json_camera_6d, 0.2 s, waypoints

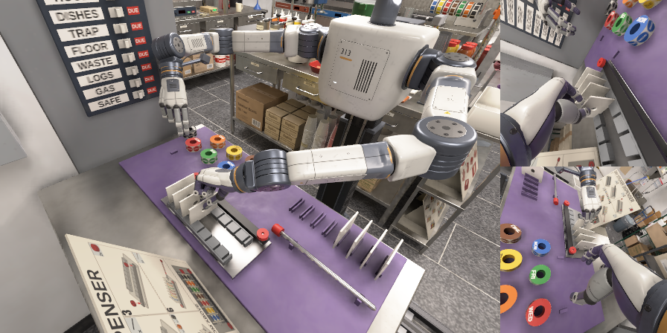R -208 -131 763, -4 76 65, 21 64 -74, 72, tips 15 3 124, 23 90 125, 7 90 126, -10 40 66, -21 39 60. L -113 92 616, -47 77 43, 70 62 -36, 0, tips 16 -42 124, 17 -56 125, 6 -45 63, -10 -43 56, -22 -42 50. Base. Camera 568, 4 -76 -65
{"right": {"position": [-0.208, -0.131, 0.763], "rotation": [0.977, -0.106, 0.186, 0.210, 0.641, -0.738], "gripper": 0.072, "thumb": [0.015, 0.003, 0.124], "index": [0.023, 0.090, 0.125], "middle": [0.007, 0.090, 0.126], "ring": [-0.010, 0.040, 0.066], "little": [-0.021, 0.039, 0.060]}, "left": {"position": [-0.113, 0.092, 0.616], "rotation": [0.543, -0.132, 0.829, 0.695, 0.624, -0.356], "gripper": 0.000, "thumb": [0.016, -0.042, 0.124], "index": [0.017, -0.056, 0.125], "middle": [0.006, -0.045, 0.063], "ring": [-0.010, -0.043, 0.056], "little": [-0.022, -0.042, 0.050]}, "base": [0.000, 0.000, 0.000]}

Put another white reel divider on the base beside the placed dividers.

{"right": {"position": [-0.208, -0.130, 0.763], "rotation": [0.978, -0.102, 0.182, 0.205, 0.636, -0.744], "gripper": 0.071, "thumb": [0.015, 0.003, 0.124], "index": [0.023, 0.090, 0.125], "middle": [0.007, 0.090, 0.126], "ring": [-0.010, 0.041, 0.065], "little": [-0.021, 0.039, 0.060]}, "left": {"position": [-0.119, 0.095, 0.625], "rotation": [0.580, -0.098, 0.808, 0.714, 0.539, -0.447], "gripper": 0.000, "thumb": [0.017, -0.051, 0.121], "index": [0.018, -0.046, 0.122], "middle": [0.006, -0.045, 0.063], "ring": [-0.010, -0.043, 0.056], "little": [-0.021, -0.041, 0.051]}, "base": [0.000, 0.000, 0.000]}
